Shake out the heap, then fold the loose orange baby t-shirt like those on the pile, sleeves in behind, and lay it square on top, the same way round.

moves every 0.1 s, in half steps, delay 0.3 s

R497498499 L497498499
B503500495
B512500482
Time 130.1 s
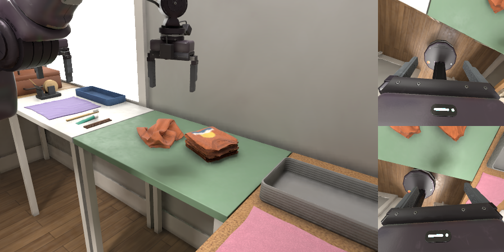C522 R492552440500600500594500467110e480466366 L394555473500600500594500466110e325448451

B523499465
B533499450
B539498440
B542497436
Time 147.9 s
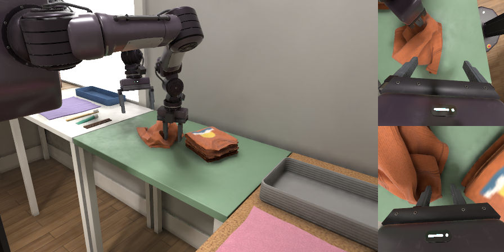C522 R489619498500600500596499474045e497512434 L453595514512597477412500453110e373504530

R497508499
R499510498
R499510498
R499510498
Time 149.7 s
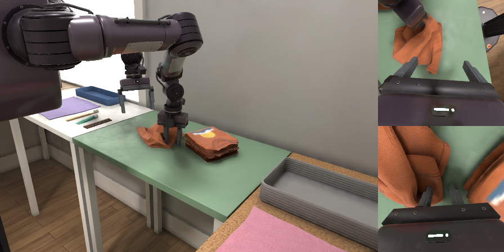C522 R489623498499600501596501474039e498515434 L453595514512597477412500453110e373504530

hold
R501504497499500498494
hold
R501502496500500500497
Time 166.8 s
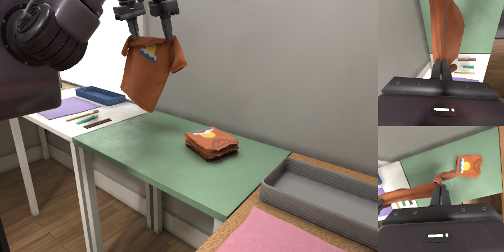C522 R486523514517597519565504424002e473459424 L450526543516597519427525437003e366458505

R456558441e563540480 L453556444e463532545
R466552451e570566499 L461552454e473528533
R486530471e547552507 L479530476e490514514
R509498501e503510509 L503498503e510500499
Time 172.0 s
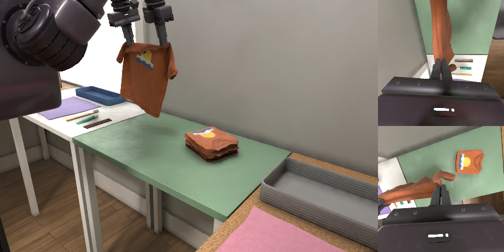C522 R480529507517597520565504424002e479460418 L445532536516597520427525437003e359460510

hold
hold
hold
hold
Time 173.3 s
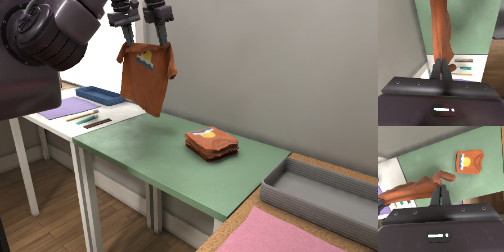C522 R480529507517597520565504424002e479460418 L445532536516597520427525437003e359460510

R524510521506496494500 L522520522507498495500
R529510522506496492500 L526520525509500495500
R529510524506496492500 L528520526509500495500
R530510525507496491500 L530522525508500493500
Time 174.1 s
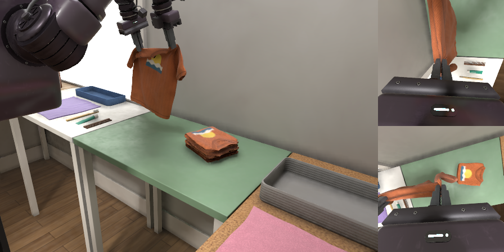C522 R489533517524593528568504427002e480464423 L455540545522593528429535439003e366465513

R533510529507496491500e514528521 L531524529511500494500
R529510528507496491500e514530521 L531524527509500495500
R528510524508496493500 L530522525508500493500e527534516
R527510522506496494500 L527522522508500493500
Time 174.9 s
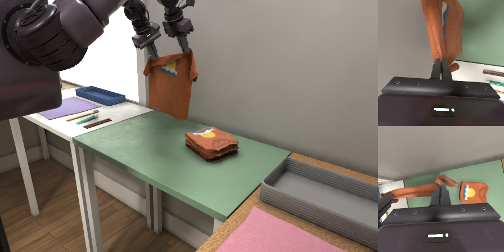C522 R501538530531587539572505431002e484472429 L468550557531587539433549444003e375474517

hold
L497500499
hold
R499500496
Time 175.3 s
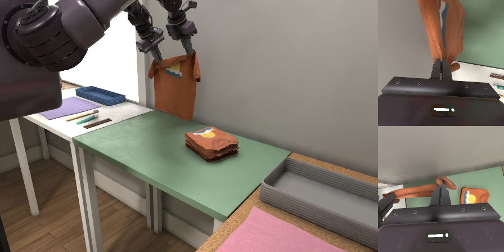C522 R504539533533585541573504432002e485475430 L471552560533585542434552446003e376475517

hold
hold
hold
hold
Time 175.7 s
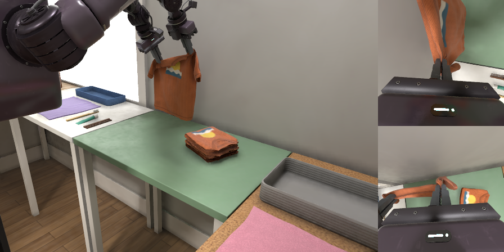C522 R504539533534585541573504432002e485475430 L471552560533585542434552446003e376475517

hold
hold
hold
hold
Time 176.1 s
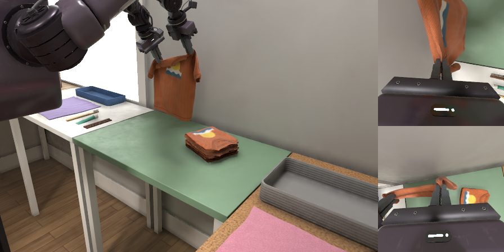C522 R504539533534585541573504432002e485475430 L471552560533585542434552446003e376475517

hold
hold
hold
hold
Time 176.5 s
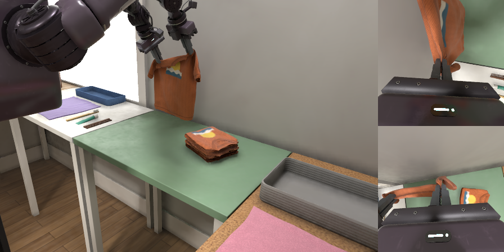C522 R504539533534585541573504432002e485475430 L471552560533585542434552446003e376475517

hold
hold
R495510491 L494510494
R491524486 L489524487
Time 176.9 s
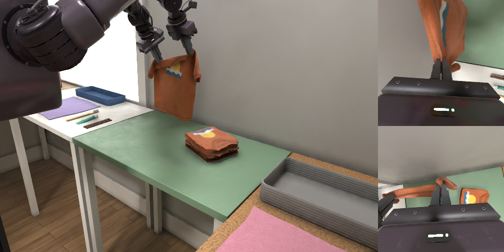C522 R504539533534585541573504432002e485475430 L471552560533585542434552446003e376475517

R488534483 L486532484500500500500
R485536482 L484534484
R483538481 L483538481499500498500
R482540479 L482540479
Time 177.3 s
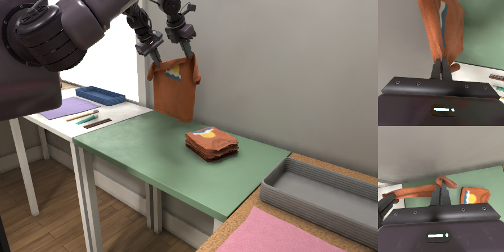C522 R503543531534585541573504432002e487476429 L470556558533585542434552446003e375477518

R481544475 L480542479500500500500
R479544471498498501500 L479544478499500503500
R476546468496498501500 L479546476e498532520
R474548467e519530500 L478546474498500501500
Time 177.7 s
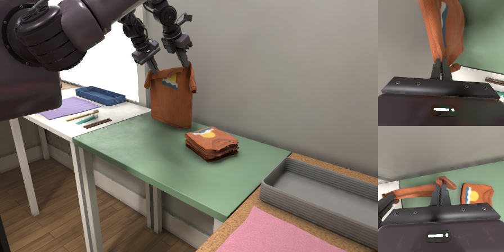C522 R499553527534585541573504432002e491479427 L466565554534585541434552446003e373479521

R473550465496498501500e523538498 L476550474498500501500
R472550463e524542496 L476548474499500503500
R472548461496496501500e518536498 L477548470499500503500
R469550460 L474548469499500503500e498540518
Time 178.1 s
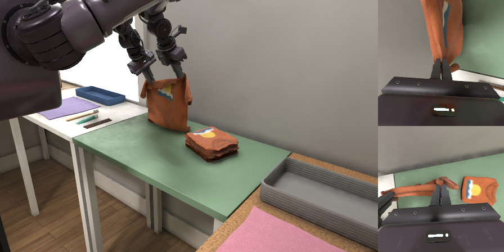C522 R494564520532586540574503433002e495485425 L462576549533586540434551445003e371485524

R467550461496494501500 L472548468497500503500e494542519
R465550459497492503500 L470548468497500503500
R466548457498492505500 L469546466497500503500
R465548453496492506500 L470544464497500503500
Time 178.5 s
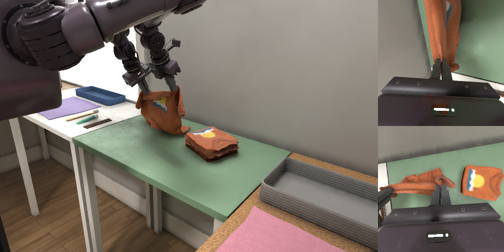C522 R487575512530587539576503435002e499490423 L457587542531587538432548444003e370491528

R465548453496490506500 L470544464497500503500
R463550454498490505500 L468544464495500504500
R465550455498492505500e508520493 L468542464495498504500
R465548455495490504500 L469540466496498506500
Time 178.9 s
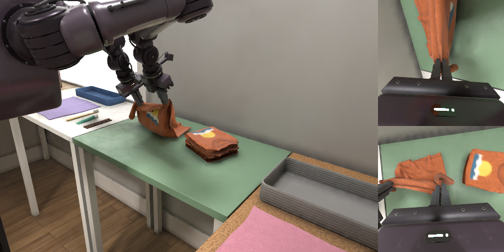C522 R480586503524589538580505440002e502496420 L451597534529589535431545443003e370496529

R463546456496490506500 L469538466496500506500e511516500
R465548455496490506500 L470536468496500506500e509516501
R466546457496490506500e514544485 L472534468495500504500e507518502
R466544457496490506500e514552480 L471534466493500505500e507520502
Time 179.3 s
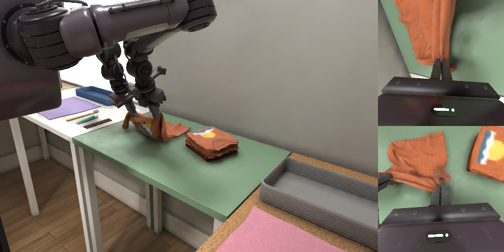C522 R472597494518591538583507445002e505500418 L444606527526591532430540441003e371500530

R468542456498490505500e511538483 L472530468496500506500e506514500
R468538458498490505500 L470526468496500506500
R466534459496490506500 L470520468496498506500
R466532459494490506500 L470518468494498506500
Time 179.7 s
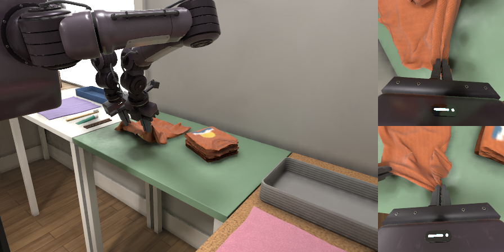C522 R465607485511592537587509451002e507509415 L439613519523593528428535440003e371503530

R469532460494490506500 L470516468494500506500
R470530464494490506500 L470514470496500506500
R473526465496490506500e505534479 L474512473495500504500
R475522466495492504500e506536481 L474510473495500504500
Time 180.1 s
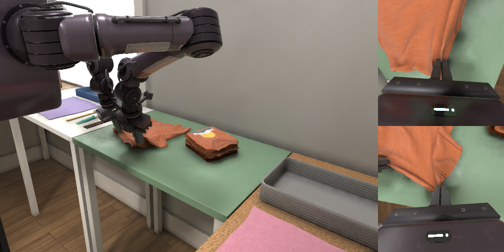C522 R458614476504594535589512457002e508514412 L433618512519595523427530438003e372506531

R477520470495494504500e503524490 L476508474496498506500
R480518473495494504500e502512495 L480504479
R488510483e501506497 L488502489499500503500
Re500502500
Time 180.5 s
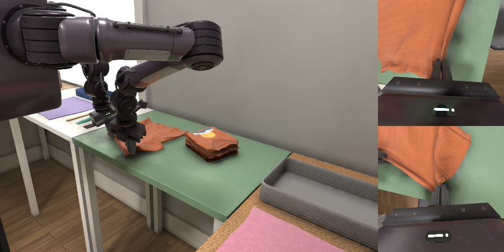C522 R452619470499595532591514461002e509520409 L427620506516597519427525437003e371508531

R499500496
hold
R501498496500498500500 L497496503
R499490498 L498482501
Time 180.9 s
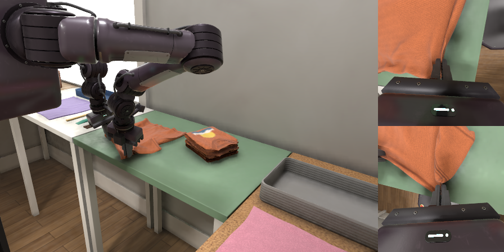C522 R451620468497595531592515463002e509521409 L426621504516597518426524437003e372508531

R499482498 L499466496
R497478499 L499458496
R497478499 L499462496e497474497
R497486499 L499476498e504478494
R499494498499500498540e498490507 L500490500501500502540e503492497
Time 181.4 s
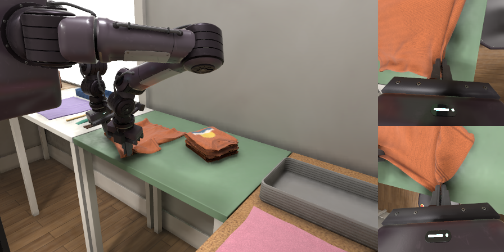C522 R451618468497595531592515463002e510520408 L426616503516597518426524437003e370505531

R500498500500500500540 L501496502500500500540
R500498500500500500540 L501498504500500500540
R499500498500500500540 L502498506500500500540
L504498505500500500536
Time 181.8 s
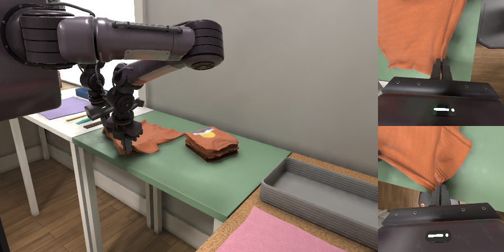C522 R451616468497595531592515463003e509518409 L426612503515597519426524437003e370502530

L504498505
L506498504
hold
R497494499500500500520 L500496500500500500527
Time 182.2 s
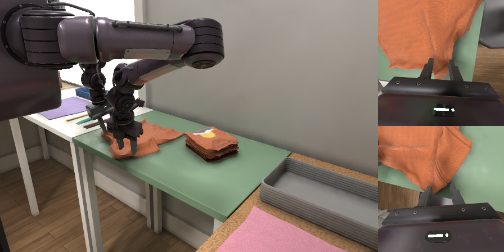C522 R451616468497595531592515463042e510518408 L427612504515597519426524437043e370502531

R497478499 L498480501
R499458498500500500540 L498464501
R501442497499500498540 L499450503
R502434495497500499500 L497444503500498500540
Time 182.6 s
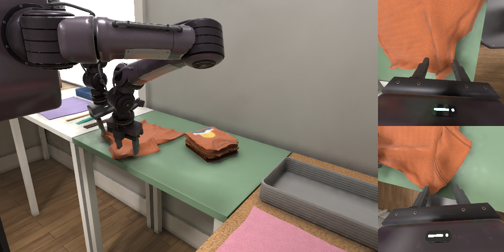C522 R451615468497595531592515463070e510517408 L428612505515597518426523437070e369501530

R504426494495500498500e496448499 L498438507497498503500e481460494
R509422495490500495500e491440510 L497438510494496506500
R513418495487500492500e489440510 L497434516490494508500
R516418497487500492500e489444504 L497434520488494508500
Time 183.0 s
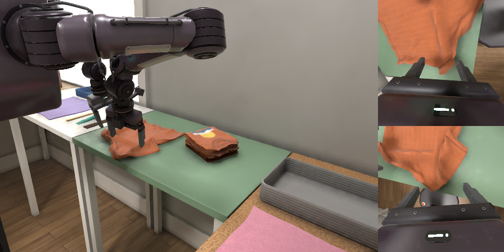C522 R452602467497595530592514463110e510508406 L427601506515597518427523436092e365494530

R521418499487502494500e486440496 L498436524487496511500
R523420498487502494500e480426492 L499440528489496510500
R525426498487500494500e473418488 L498444530490494508500
R525434498489500493500e469422485 L498448530490494508500
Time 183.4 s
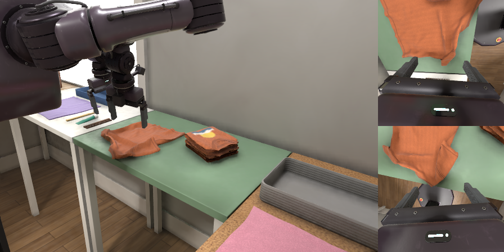C522 R455584467502598522592506462110e507495407 L427586510509599511428514432110e359487528

R522442501492500494500e470436487 L499456528490496508500e500476489
R519452500492500496500e473450490 L500464523494498506500e505470485
R512474498e483472495 L500480513497498503500e504482488
R504492499e492494503
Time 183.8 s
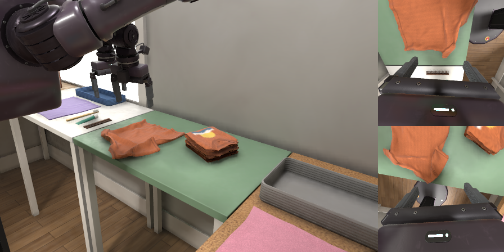C522 R461569467507599514592499461110e501478403 L427575516502600503430503429110e356482527

L497500499
hold
hold
hold
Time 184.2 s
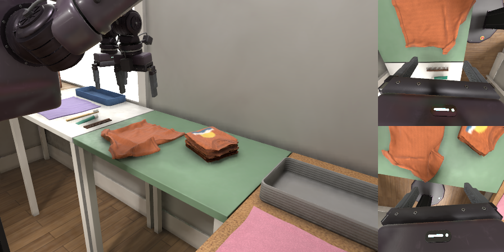C522 R463564467508599511592497461110e499475402 L427571519500600500431500428110e356480525

hold
R497500499499500498500
hold
hold
hold
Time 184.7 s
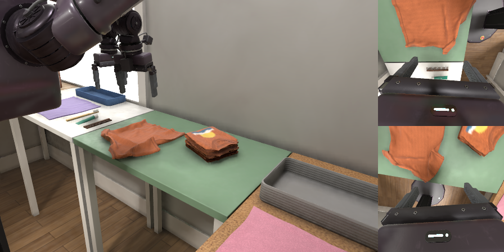C522 R463564467509599511592496461110e499475402 L427571519500600500431500428110e356480525

L499498498
R501500504500496500460 L503500503500500500460
R508502516498490501500 L508502512
R514506529498484501500 L515506518
R518508534498482501500 L518508521
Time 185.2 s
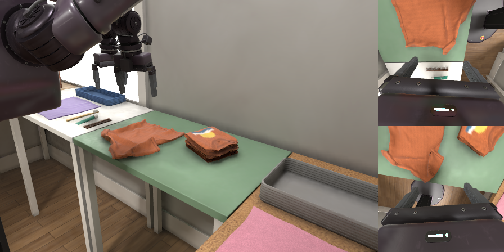C522 R463564467509599510592496461110e499475403 L427571519500600500431500428110e357480525

R521512535496480501500 L521508522502498499500
R522514539496476501500 L521510522
R523516541496474501500 L523514524
R522520545496474501500e490504537 L524516527500498500500
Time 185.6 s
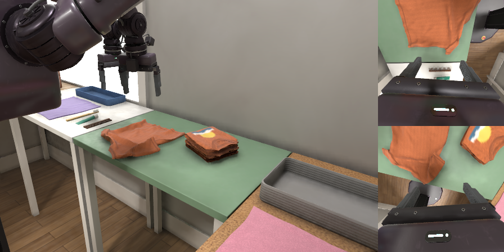C522 R466566474507599509596496473091e499476407 L431573524499600500431500428079e360481525

R525522546498472501500 L524520527
R525526548498470501500 L524524527
R525530548496470501500 L526526527501498497500
R525532548496470501500 L526526527
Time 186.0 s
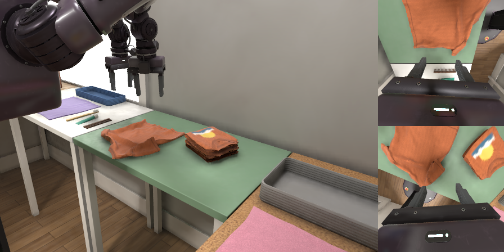C522 R472570484504600507600497493070e497478415 L436576530499600500432500427070e366484525

R526534550496468499500 L524530527500498500500e540520494
R525536548496468499500 L524530527500498500500e542520492
R525538546496468501500 L526532525e540524492
R525538546496468501500 L525532523
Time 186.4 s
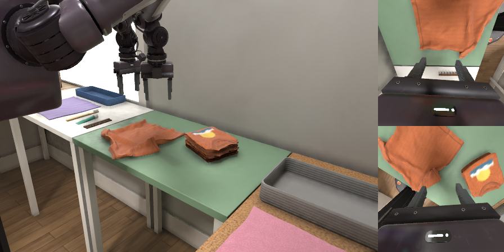C522 R478577495501600504599498516070e493481425 L442583536500600500433500426070e373488525

R525538546496468501476e475540555 L522534522502498499476
R524542545498470501500e480552552 L522536522
R523546541500472500500e480558547 L522536520500496500500e535548496
R522548539502472499500e478564546 L519540517
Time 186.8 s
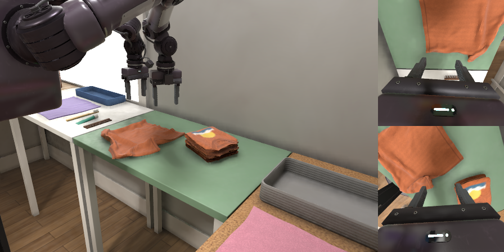C522 R483586506500600500592500540070e488488437 L448590542500600500434500425070e381493524

R520548538501472497500e475568543 L518542515
R516548535501474497500e468570543 L518540515501498497500
R515548531502476499500e463568540 L515540512e530550488
R516548526502478499500e459568540 L512540511502498499500e529552486
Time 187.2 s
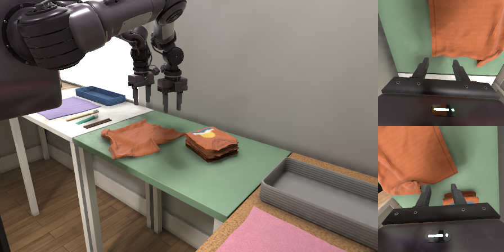C522 R489597516499600499580501559046e484500446 L453599547499600500435499424046e388502523

R512544523500480500500e447564537 L512536509e536546483
R510538518500484500500e442560535 L509530507500498500500
R507522513502488499500e454550527 L505520502
R501508504e474526511
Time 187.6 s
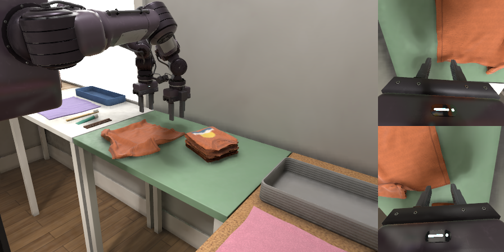C522 R492608523499600499569501573046e475514454 L457608550500600500436500423046e393511520

Re489512506 L497500497
hold
hold
hold
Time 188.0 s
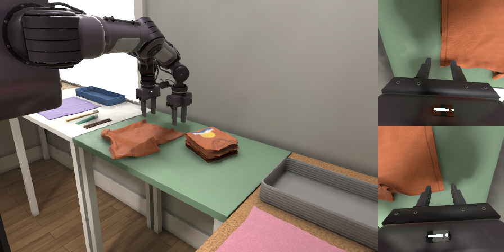C522 R494612526499600499563501578046e470519456 L458612552500600500437500423046e395513519

hold
R498498488
hold
hold
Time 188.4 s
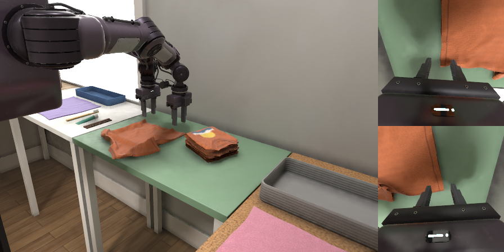C522 R494612526499600500563501578046e470519456 L458612552500600500437500423046e395514519

hold
R495498493
hold
R497502492 L497504497
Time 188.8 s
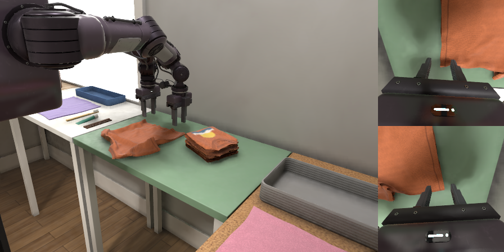C522 R494612526499600500563501577046e472518456 L458612552500600500437500423046e395514519

R500510494 L496512495
R500518494 L498518494
R499524496 L499522496e512532487
R499526496501500497500 L497526497e512538487
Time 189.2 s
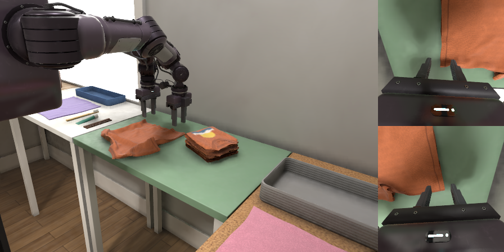C522 R494613526499600500563501577046e471519456 L458614551500600500437500423046e395515519

R497526497 L496528495
R499522496 L498524494
R498520494 L498520494
R498512494 L496512495
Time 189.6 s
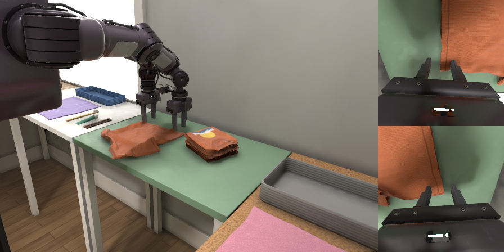C522 R494619526500600500563500577046e468524457 L458619551500600500437500423046e396520518

L496504495
R499498492
hold
hold
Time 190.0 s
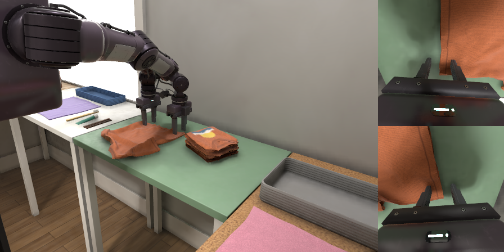C522 R494623527500600500563500578046e465528457 L458623551500600500437500423046e397522517

hold
hold
R495496491 L494498496
hold
L496498495
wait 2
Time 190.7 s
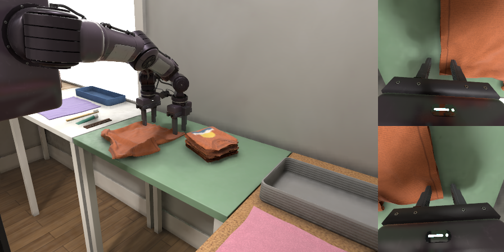C522 R494623527500600500563500578046e466528457 L458623551500600500437500423046e397522517

hold
R497500492 L497502497
R497502492 L497504497
R497504492 L496504495
R497502492500500500494 L496504495500500500494
hold
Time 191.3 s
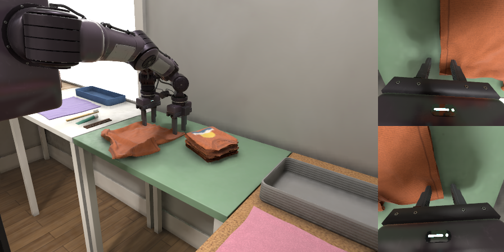C522 R494623527500600500563500578046e465529457 L458623551500600500437500422046e397523517

hold
hold
hold
L497504499502500499500
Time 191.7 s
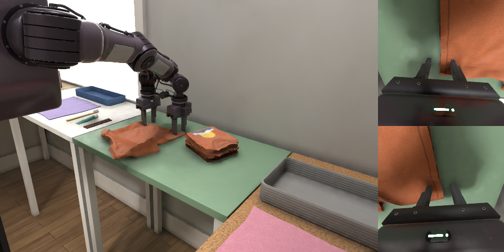C522 R494623527500600500563500578046e465529458 L458623551500600500437500422046e398523517

R498500494500500500493 L497504497502500499493
hold
R498502494 L497502499
hold
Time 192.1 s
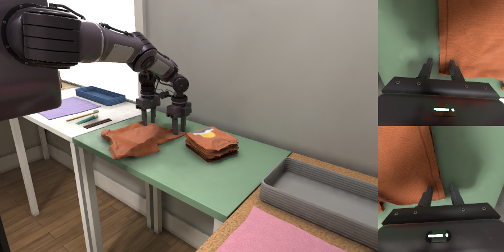C522 R494623526500600500563500577034e464529458 L458623551500600500437500423034e397523517

R498500494502500499494 L497504499500500500494
hold
L497502499502500499497
R498502494
